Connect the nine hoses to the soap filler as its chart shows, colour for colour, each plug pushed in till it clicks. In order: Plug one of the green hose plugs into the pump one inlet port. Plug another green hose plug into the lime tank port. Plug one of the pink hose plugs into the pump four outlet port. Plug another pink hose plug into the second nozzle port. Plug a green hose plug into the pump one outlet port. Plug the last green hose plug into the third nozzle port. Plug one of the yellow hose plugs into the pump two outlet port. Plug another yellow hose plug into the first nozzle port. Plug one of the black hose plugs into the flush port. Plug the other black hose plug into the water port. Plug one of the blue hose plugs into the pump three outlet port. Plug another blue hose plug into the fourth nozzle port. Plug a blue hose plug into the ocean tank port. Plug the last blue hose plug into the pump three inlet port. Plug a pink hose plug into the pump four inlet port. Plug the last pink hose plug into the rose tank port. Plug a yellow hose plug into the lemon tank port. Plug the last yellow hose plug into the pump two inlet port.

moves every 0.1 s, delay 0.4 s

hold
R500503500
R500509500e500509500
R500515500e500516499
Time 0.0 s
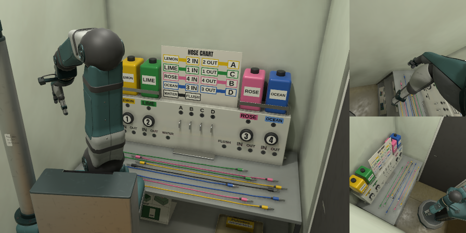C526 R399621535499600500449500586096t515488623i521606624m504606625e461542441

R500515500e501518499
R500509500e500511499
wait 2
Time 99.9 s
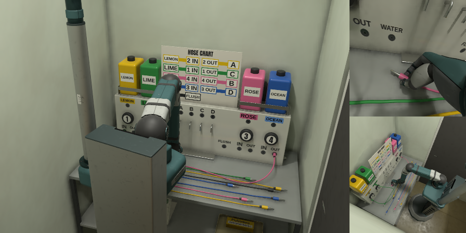C526 R500753649464587533568500573003t516533625i516559626m507544567e499623591

Rt499512496m500501498
hold
hold
R501501500
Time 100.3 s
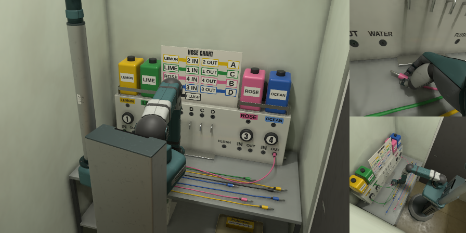C526 R502753650461581544575500566003t516533625i516559626m507544564e500626591

R501493500499501502500t500519494i503483494m500500501
R502483500497503504500t501527490i504475489
R504471502496505506500t502527489i504475488
R506463503495507507500i504474488m500500499
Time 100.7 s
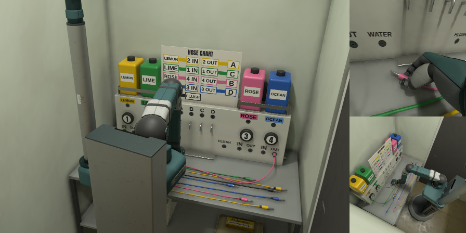C526 R502753650461581544575500566004t516533624i516559625m507545563e500626591

R509455503493509509500t505525490
R511450501492510510500
R512447497491511510500
R512449493491512511500
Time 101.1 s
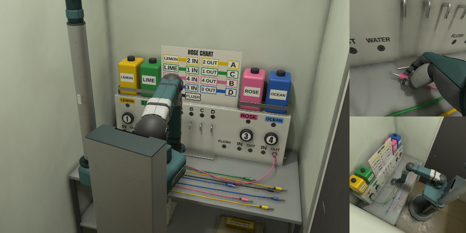C526 R503745651459580543579507561002t513535624i518559626m507545564e501615589

R512455490491514511500
R512462490491514511500
R513468491491514510500t507526489
R514472494492515510500
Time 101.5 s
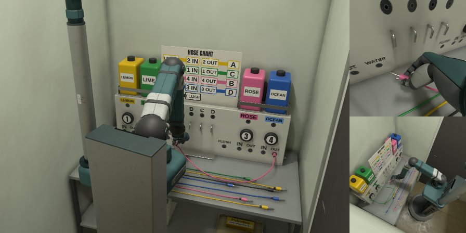C526 R508725650454579541585525547002t513535624i516559625m507545563e502593581

R515474498492515510500
R516475503492515509500
R517476509492515509500
R517478513493515508500
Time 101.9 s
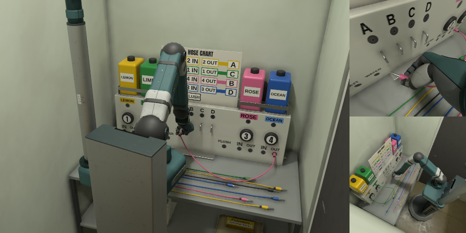C526 R512710647451577541587542526002t513535624i516559625m507545563e502581573

R515482514494514507500
R513487515494513506500
R509492514495512506500
R506496512496510505500
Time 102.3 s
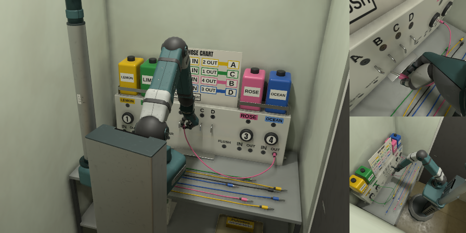C526 R519700649451575544584554501002t514535624i516559625m507545563e503577570

R503498507497506503500
hold
R500500500
hold
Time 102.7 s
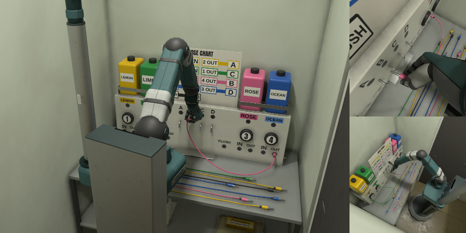C526 R523695655452574547577561482002t515535624i516559625m507545563e505579571

hold
hold
hold
hold
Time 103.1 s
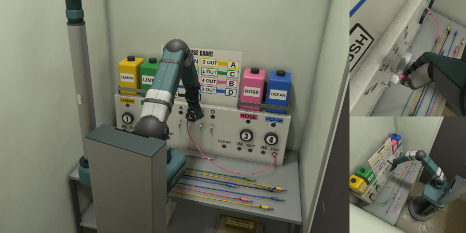C526 R524694656453575547576562478002t515535624i516559625m507545563e505580572

hold
hold
hold
R502501504500502501500
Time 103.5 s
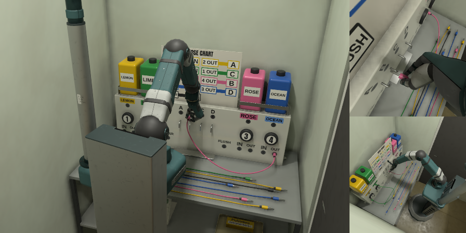C526 R524694656453575547576562478002t515535624i516559625m507545563e505580572

R504501508499502501500
R505501510
R504501508
R502500506
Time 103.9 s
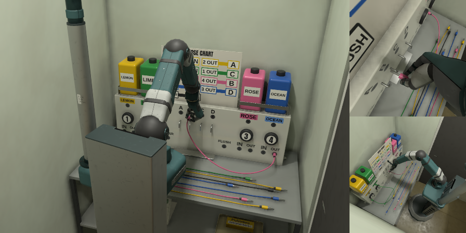C526 R524694656453575547576562478002t515535624i516559625m507545563e505580572

R501498505
R500499504
R500499504
hold
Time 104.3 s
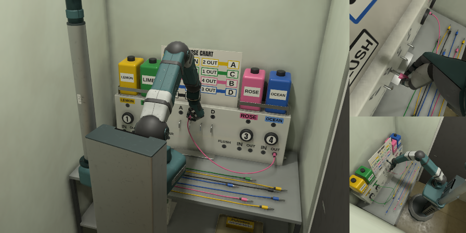C526 R525695660453575547575562476002t515535624i516559625m507545563e506583574

hold
hold
hold
hold
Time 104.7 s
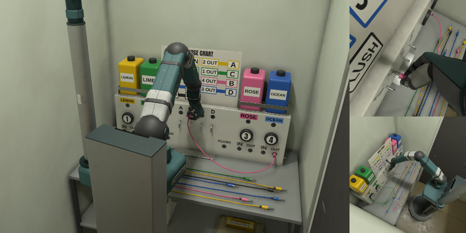C526 R525694662453575547575562476002t515535624i516559625m507545563e506584574

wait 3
R501499502t505530487i506471485
R501499504t505533485i507468483
R502499506t505534484i507467482
R502499507
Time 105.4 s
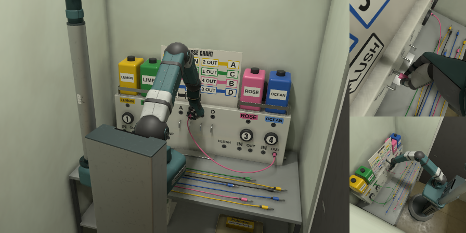C526 R525694662453575547575562476002t516535624i516559625m507545563e505584574

R502498508
R502499508
R501499506
hold
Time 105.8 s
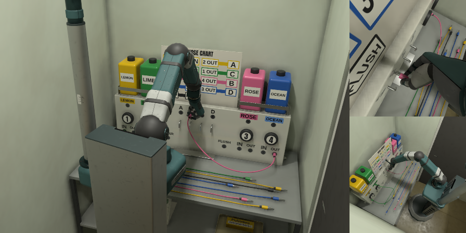C526 R526694663453575547575562476002t515535624i516559625m507545563e506585575

hold
hold
hold
hold
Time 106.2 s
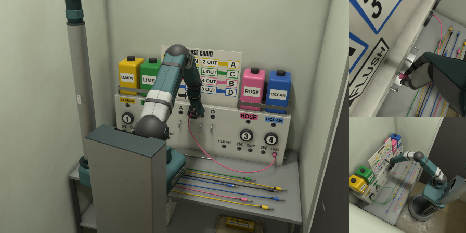C526 R526694664453575547575562476002t514535624i516559625m507545563e506586576

hold
R500499501t504523491i504477490
R499499499t501505498i501494498
R499499499t499498500i499501500
R499499499501501500500t499496500i498503500
R499500498505504499500t499493500i499506500m500500501
R499501497510507499500t500494500i499506499m500499505
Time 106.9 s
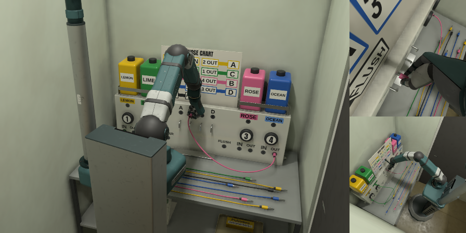C526 R526694664453575547575562476002t515535624i517559626m507545563e506585575

R499501497513509499500t500497500m500499504
R499502496513510500500i500501500m500499507
R499502496513510500500i500499500
R499503496512509500500m499501504
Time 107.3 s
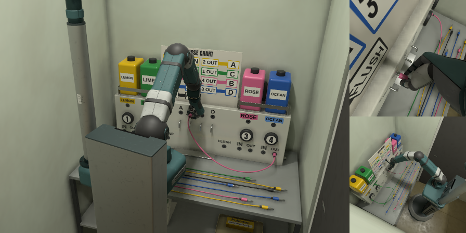C526 R526694664455573552574563476010t514529624i515564626m507545563e505583574

R499501498508505500500m499500502
R500500499i500499500m500500502
Rm500500502
Rm500500502
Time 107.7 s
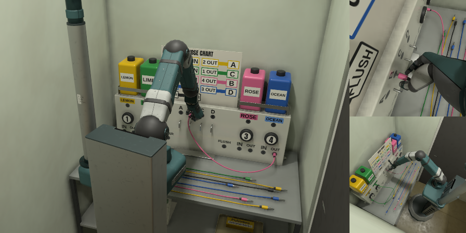C526 R526695663463561570571567479012t515528624i515567625m507543570e504580572

Rt500505500i500495500m500500502
R500501500
R500502500t500505500i500495500
Rt501505500i501495500
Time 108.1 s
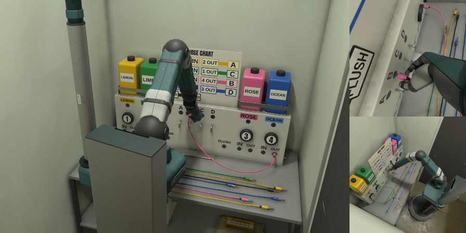C526 R526695663465558574570568480012t515528624i515566625m506544573e504580572

Rt501500500i500495500
Rt500501499i500499499
R500499502t501516494i502485494m500500498
R500498504t503531487i505472486m500500497
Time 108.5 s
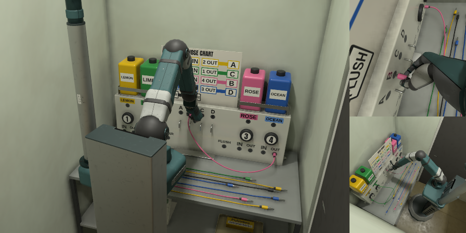C526 R526695663465558574570568480005t515532625i515561626m506543574e504580572

R500497506t506539480i508464479
R499497508501500500500t506537481m500500497
R499498510m500500497
R501497510m500500497
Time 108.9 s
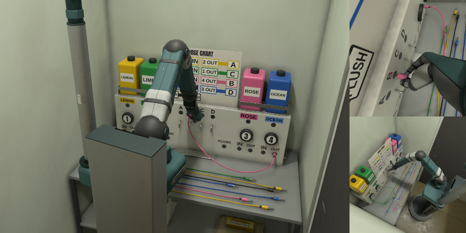C526 R526695663465558574570568480002t514534624i516559625m506544573e504580572

R503495510m500500497
R502496512
R501499514m500500497
R502499514
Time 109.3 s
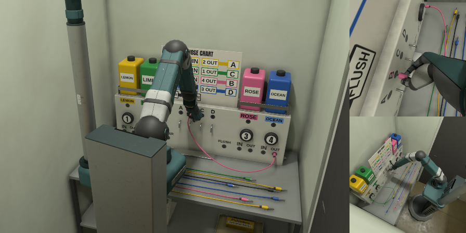C526 R525695664465558574570568479001t514536623i516560625m507544569e504581573

R503498510m500500497
R503498508
R503499508
Rt507535481m500501498
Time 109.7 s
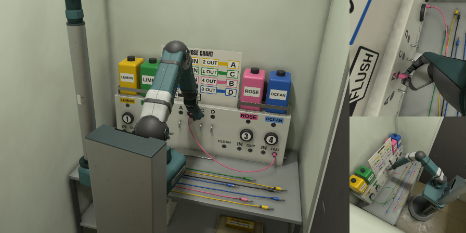C526 R526695666465558574570568479000t513536623i516560625m507544566e504582574

hold
hold
hold
hold
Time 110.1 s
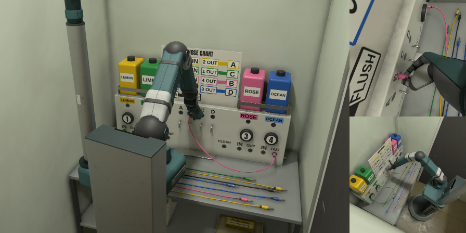C526 R526695666465558573570568479001t512536623i516560625m507544564e505582574

hold
R500499502t505524490i505474489
R499499498t501506498i501494498
R499499498t500498500i500501500
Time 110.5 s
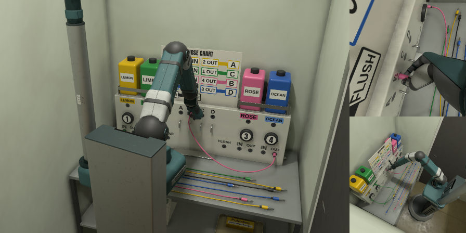C526 R526695666465558574570568479001t512536623i516560625m507545563e505582574

R500498497t499497500i500503500
R502495493t500493500i500506500m500500501
R503492489500500499500t501491500i500506499m500499505
R503491487500499499500t502493501i500504500m500499504
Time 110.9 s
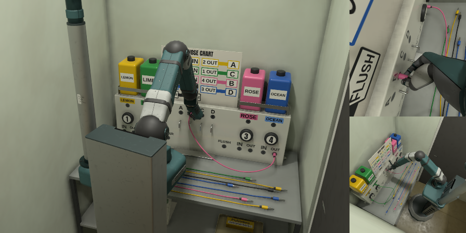C526 R526694666465558574570568480003t512535623i515562625m507545563e504581573

R501491488500499499500t502497501i500501500m500498508
R500494492500499499500m499500506
R500497497t501500500m500500503
Rt501500500m500500502
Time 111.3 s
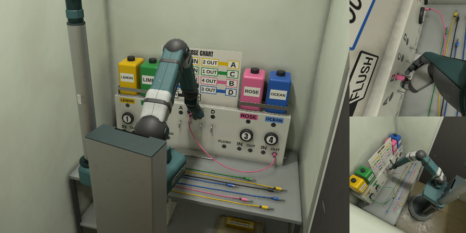C526 R527692662466558574571568480014t513527623i515568625m507544566e505578571

Rm500500502
R499499498t501504500i500496500m500500503
R495493490500497498500
R489488481501493496500t500504500i500496500
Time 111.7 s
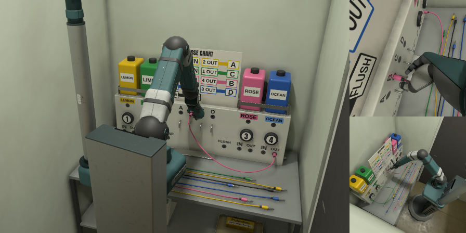C526 R528690660466558574572567481015t515526624i515568625m507543571e504576569

R476487476503488493500t500504500i500495500
R464492477504484492500
R452499480504481490500t500503500i500495500
R445507483504479490500t500503500i501495500
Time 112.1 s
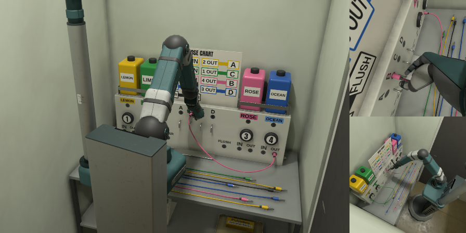C526 R526688656464559572574565485009t515530624i516564625m507543574e503573566

R440514485504477490500t500503500
R438519487504476490500t499504500i500497500
R437523489505476490500t499500500
R437525490505477491500t500506498i501492497m500500499
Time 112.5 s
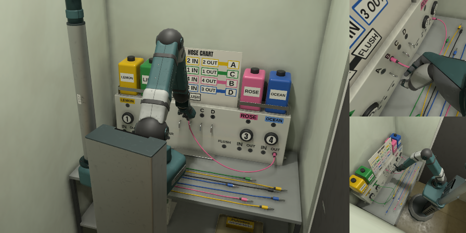C526 R508687647454560566583555509003t515533624i516559626m507543574e497567562

R436528491505477491500t500502500i500499500m499500500
R437529493505477491500t501505498i501495498m500500499
R437531496505477491500t501510497i501491497m500500497
R439532499505477491500t502514495i503486494
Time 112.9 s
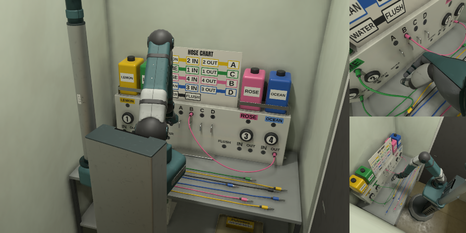C526 R483696641443564552582541540000t515536624i516555625m507543574e488571567

R442535505504478491500t501508498i502492497m500500497
R447538511504479490500t500497502i499505502m500500503
R455540517504481489500i499506502
R463539521504483489500t500497501i499505501
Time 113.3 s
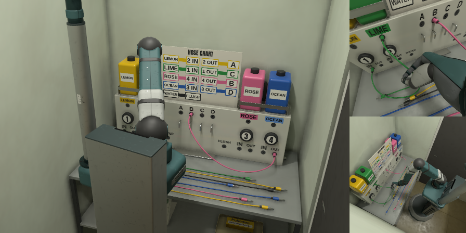C526 R459708638437568537569527567000t515541623i517551624m506543571e476581576

R471537522504485490500i499502500
R476535522503487490500i499500500
R481532520503489491500
R484529519503490492500
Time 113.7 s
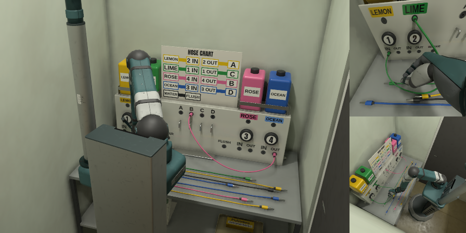C526 R440724643440576524551513585000t515538625i517556626m506543574e465597583

R487525516502492493500
R490522513501493494500
R493518510501495496500
R495515507501497497500
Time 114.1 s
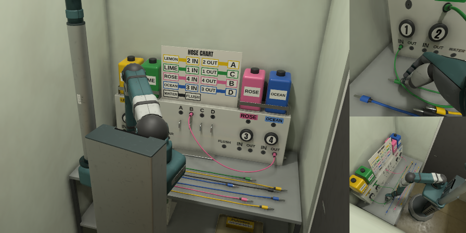C526 R432738651446583518536503593000t515537624i516556626m506543574e460612587

R497509504
hold
R500500500500500500500
hold
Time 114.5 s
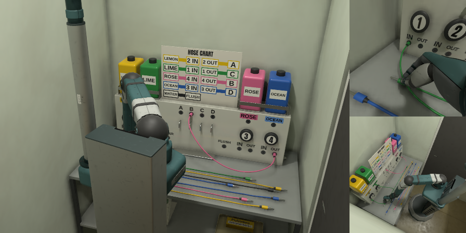C526 R428746655451586515529500596000t515537624i516556626m506543574e458621588

R502500499t500495500i500505500
R508500497499500498500
R517500495499500497500
R526501492499500495500i499502500
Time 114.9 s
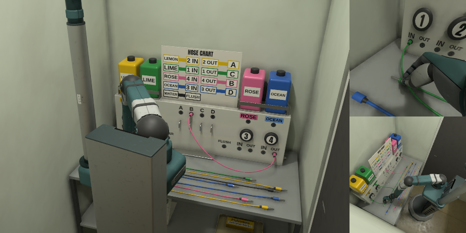C526 R428747655451586515528500596000t515537624i516556626m506543574e458622588

R531503491498500495500
R522508493498500496500
R509512497
R501513500
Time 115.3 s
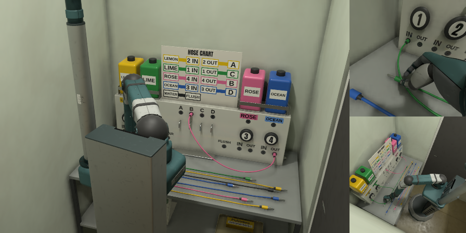C526 R434747654455588514528500596004t515533624i516561626m506543574e461620589

R500512500
R501507500
hold
hold
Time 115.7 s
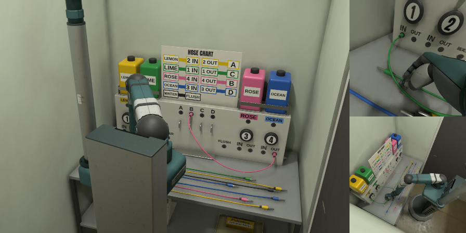C526 R439752652458590512528500596004t515533624i515561626m506543574e464622590

Rt499500500
Rt499505500i501495500
hold
Ri501494500
Rt499506500i500494500
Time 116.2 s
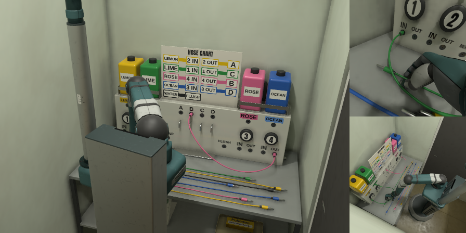C526 R440753652458590512528500596004t516533624i515560626m506543574e464624590

Ri500494500
Rt499506500i501494499
Rt499509499i501493498
Rt499508499i500497499
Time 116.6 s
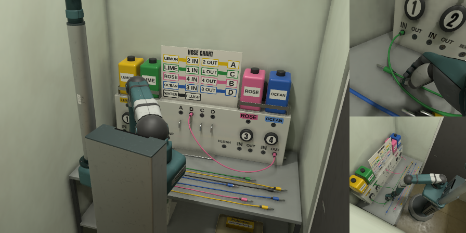C526 R440753652458590512528500596000t516536625i516556626m506543574e464624590

Rt500511496i502491497m500500499
Rt501517494i503485495m500500497
Rt501522491i503481492
Rm500500497
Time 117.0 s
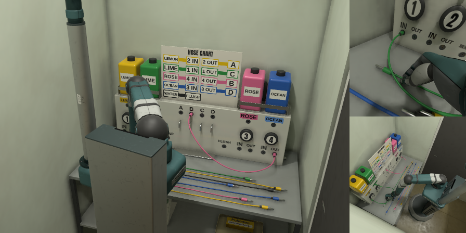C526 R440753652458590512529500596000t516538626i516552626m506543574e464624590

Ri501482492m500500497
Rm500500497
Rt500522492m500500497
Rm500500497
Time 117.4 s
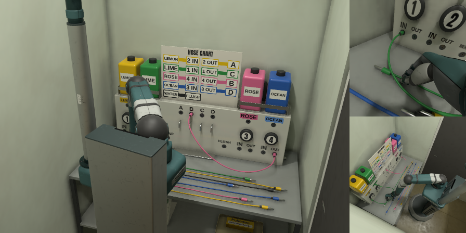C526 R440753652458590512528500596000t517538626i519551626m506543572e464624590

Rm500500497
Rm500500497
R503501501m500500497
R509500502500500499500m500501498
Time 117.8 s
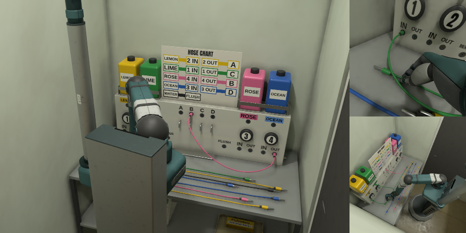C526 R440753652458590512528500596000t517538626i518551625m506543568e464624590

R516499503500501497500m500501498
R523498503499501496500
R526498504499501496500t500521493i502483493m500501499
R525499504499501496500t500516495i501488495
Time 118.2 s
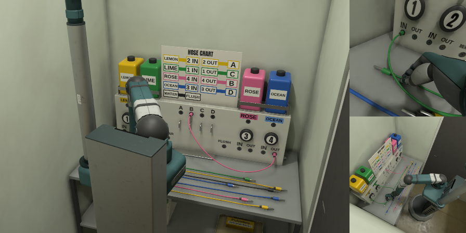C526 R440753652458590512529500596000t517538626i518551625m506544564e464624590

R521501504499501497500t500513496i501491497
R518502503499501497500t500514496i502490497
R514503502m500500501
Rt500516495i501490496
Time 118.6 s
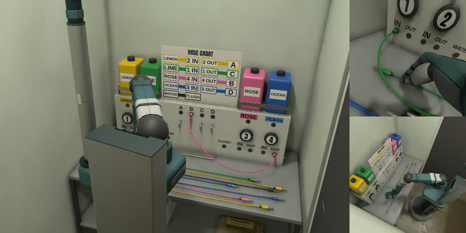C526 R449753654463592512530500595000t516538626i517550625m506545563e469622591

Rt499517495i501488495
Rt500519494i502486494
Rt501520493i503484493m500500499
Rt500521492i502482492
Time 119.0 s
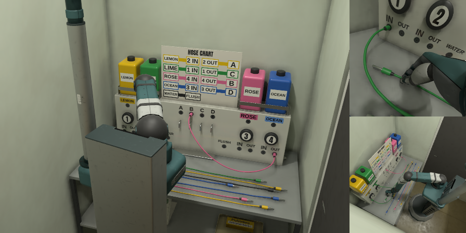C526 R456753655465593511531500595000t517538626i518550625m506545563e472622591

Rt498518493i499485493m500499500
R501501500t499506497i499498498m500499505
Rt499492498i498512500m500501507
R501500499t499487499i498517500m500499509
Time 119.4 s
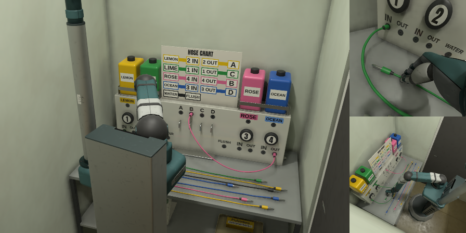C526 R456753655466593511531500595000t518539626i520550625m506545563e472622591

R500496500t499486499i498518500m500499507
R500489500t499488499i499510500
R497487501501502502500t500496500i500503500
R492490502503505506500t501500500i500499500
